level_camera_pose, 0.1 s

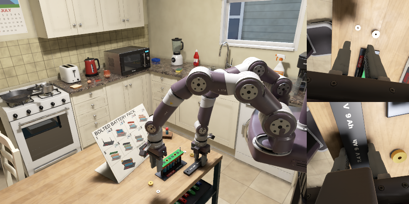R 224 819 999, 1 100 0, -69 1 72, 37. L -21 675 801, 1 100 0, -69 1 72, 29. Base. Camera 831, -2 40 92, 100 5 0
R556705500501600500431501572037 L495669450501600500431501572029 B500500500

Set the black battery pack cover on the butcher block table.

R556705500501600500431501572029
